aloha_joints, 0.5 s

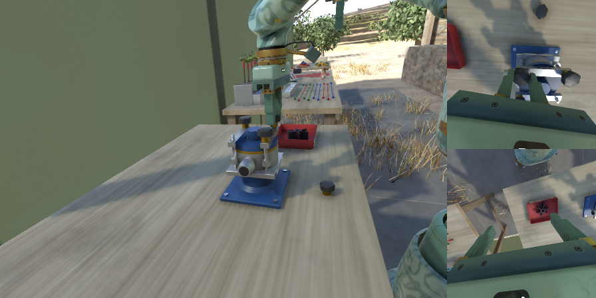R joints 134 53 -97 112 -107 129 -165, 399 -244 369, 0 0 -100, 0 100 0, 110. L joints 113 31 -114 90 -102 89 -159, 528 165 165, 0 0 -100, 14 99 0, 29. Torso joints 320. Base. Camera 401 707 309, 42 -84 -36, -91 -41 -11
[1.975, 0.534, -1.985, 1.571, -1.785, 1.549, -2.782, 0.27, 2.337, 0.927, -1.686, 1.952, -1.874, 2.244, -2.887, 1.00, 0.320, 0.000, 0.000, 0.000]

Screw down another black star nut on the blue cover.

[1.936, 0.547, -1.928, 1.572, -1.844, 1.596, -1.799, 0.38, 2.337, 0.927, -1.686, 1.952, -1.874, 2.244, -2.887, 1.00, 0.320, 0.000, 0.000, 0.000]
